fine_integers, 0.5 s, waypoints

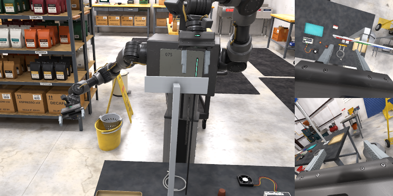R 292 -540 148, 88 46 -7, 44 -87 -24, 110. L 582 95 571, 37 7 -93, 19 -98 0, 59. Base. Camera 1435 141 840, -89 -21 -40, -24 97 1
29244,-53970,14822,-19854,-2391,-17435,11000,58180,9529,57132,-30350,-2974,-5960,5903,0,0,0

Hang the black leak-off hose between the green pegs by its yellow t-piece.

29235,-53971,14823,-19854,-2392,-17436,11000,58926,9983,54633,-30349,-2972,-5962,4703,-8,0,-2
